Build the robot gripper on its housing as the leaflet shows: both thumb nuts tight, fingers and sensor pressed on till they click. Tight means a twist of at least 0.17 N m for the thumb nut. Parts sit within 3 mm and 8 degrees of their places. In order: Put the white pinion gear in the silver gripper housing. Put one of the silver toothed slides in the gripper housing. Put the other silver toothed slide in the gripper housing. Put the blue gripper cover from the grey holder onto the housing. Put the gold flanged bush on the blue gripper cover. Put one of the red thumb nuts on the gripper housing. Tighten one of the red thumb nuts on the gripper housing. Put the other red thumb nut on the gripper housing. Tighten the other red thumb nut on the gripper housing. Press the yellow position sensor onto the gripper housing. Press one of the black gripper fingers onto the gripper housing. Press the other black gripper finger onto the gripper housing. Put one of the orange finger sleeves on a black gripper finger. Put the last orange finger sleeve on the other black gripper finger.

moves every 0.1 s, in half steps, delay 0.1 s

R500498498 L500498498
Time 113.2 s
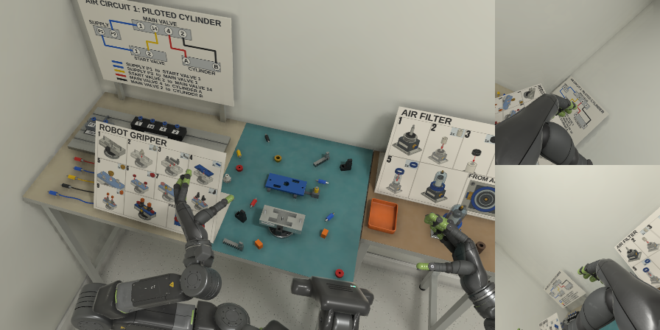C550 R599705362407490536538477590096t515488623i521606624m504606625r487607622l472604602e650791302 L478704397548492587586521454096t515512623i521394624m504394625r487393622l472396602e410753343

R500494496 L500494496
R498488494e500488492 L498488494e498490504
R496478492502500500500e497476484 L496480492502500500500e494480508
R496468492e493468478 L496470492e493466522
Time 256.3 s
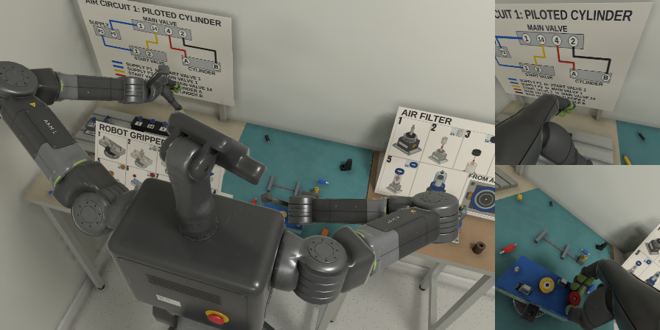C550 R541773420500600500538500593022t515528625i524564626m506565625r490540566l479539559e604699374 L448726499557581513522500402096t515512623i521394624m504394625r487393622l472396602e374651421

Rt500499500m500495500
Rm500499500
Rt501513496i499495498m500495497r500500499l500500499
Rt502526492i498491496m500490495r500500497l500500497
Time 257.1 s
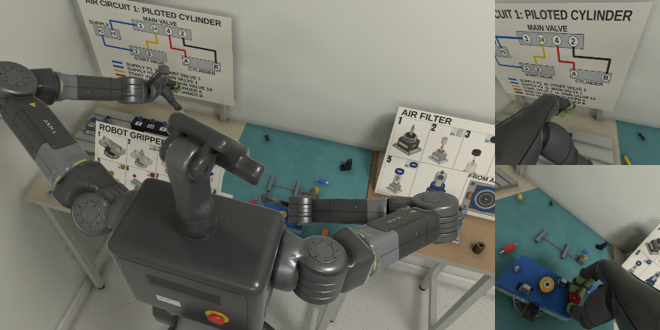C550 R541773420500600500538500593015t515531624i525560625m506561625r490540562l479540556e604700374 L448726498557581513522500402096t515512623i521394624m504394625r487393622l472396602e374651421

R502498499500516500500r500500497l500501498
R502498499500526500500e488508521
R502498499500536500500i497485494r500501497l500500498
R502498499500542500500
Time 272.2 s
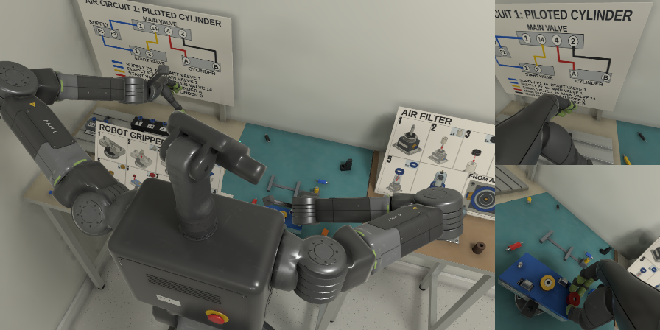C550 R541773420500600500529500596017t515529624i524561625m506562625r490540565l478540558e605696374 L448726499557581513522500402096t515512623i521394624m504394625r487393622l472396602e374651421

Ri498489497m500490496r500500497
R503498498500506500500r500500497l501501498
R503498498500512500500t501521493l500500498
R502498499500524500500r500500497l500500498
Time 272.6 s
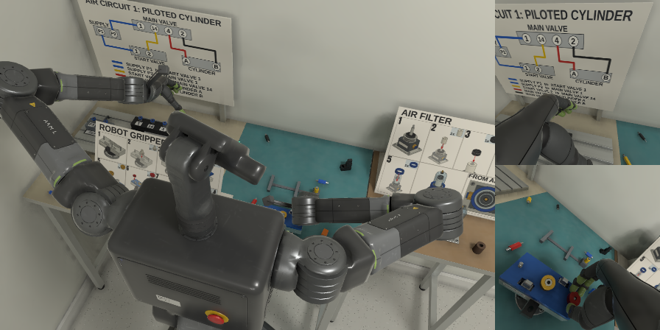C550 R541773420500600500532500595017t516529624i523561626m507562625r491540561l479540555e605696374 L448726499557581513522500402096t515512623i521394624m504394625r487393622l472396602e374651421

R502498499500534500500l500500498e482516526
R502498499500542500500i499490496r499501497l500501498
R503498498500548500500m499489495l500501498
R502498496500552500500t505523492m499488494e471528534
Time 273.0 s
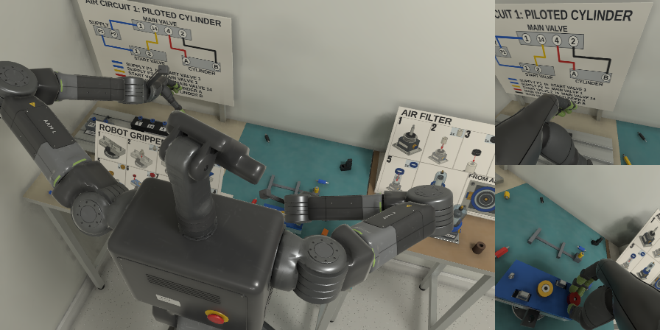C550 R541773420499600500554501584016t512530624i524559625m507562625r490541558l479541553e600701379 L448726499557581513522500402096t515512623i521394624m504394625r487393622l472396602e374651422

R502498496502552499500t507524491i497490496m499487494r500501499l500501499
R503498498500552500500t508527490i497489496m499486494l500501499
R502498496500552500500t509529488i497488495m499485493r500501499
R502498496499554498500r500501499e471526524
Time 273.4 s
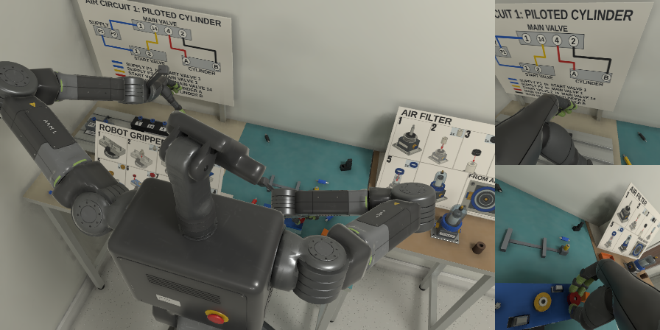C550 R541773420499600500581501559015t511530624i524559625m507562625r490541557l478542551e594707385 L447726499557581513522500402096t515512623i521394624m504394625r487393622l472396602e374651421

R502498496499548498500i497487495m498484493
R502498496500532500500t510529489r500501499
R502498496
Rt512529489
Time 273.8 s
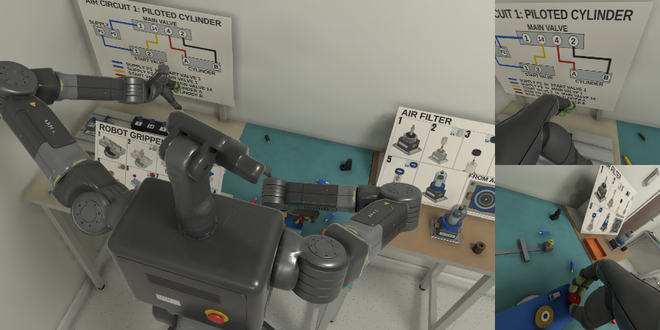C550 R541773420500600500594500534014t510531623i525559625m505562625r490542556l478542551e590711387 L447726499557581513522500402096t515512623i521394624m504394625r487393622l472396602e374651421

hold
hold
Rt506515496i498493498m500492497
Rt499500500i500499500m500500501
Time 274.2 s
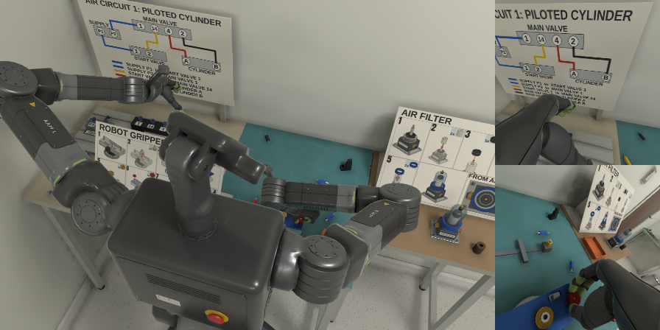C550 R541773420500600500594500534015t511531624i525559625m505562625r490543556l478542551e590711387 L448726499557581513522500402096t515512623i521394624m504394625r487393622l472396602e374651421

Rt500499500i500501500m500501500
Rt500499500i500502500m500502500
R500498497t501499499i500502499m500502499
Rt501498500i500502500m500503500
Rt502495500i500507500m500505500r500500503l501498502
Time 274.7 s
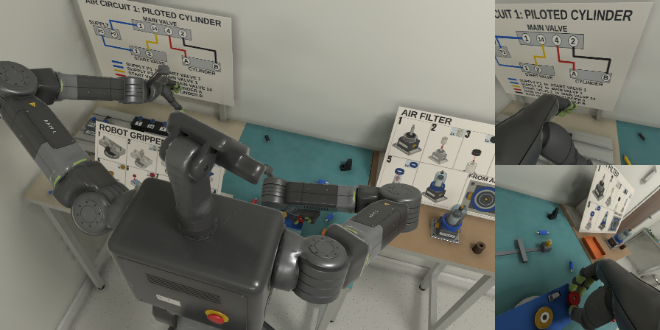C550 R542773420500600500594500534020t510528623i525562625m505564625r490543556l478542551e590711387 L448726499557581513522500402096t515512623i521394624m504394625r487393622l472396602e374651422

Rt503496501i499507500m501504500r500499503l500499503
Rt503498501r500498507l500498506
Rt503500500i499501500r500499504l500499504
hold
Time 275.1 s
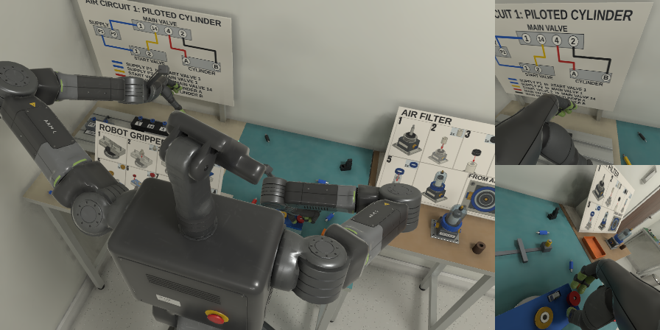C550 R541772420500600500594500534029t513524624i525569625m506568625r490541561l478540556e590711387 L448726499557581513522500402096t515512623i521394624m504394625r487393622l472396602e374651422

R502494499r500500502l501500502
R502494499500486500500
R502496499500462500500r500500502
R502498496500434500500r500500502l500500502e535460476
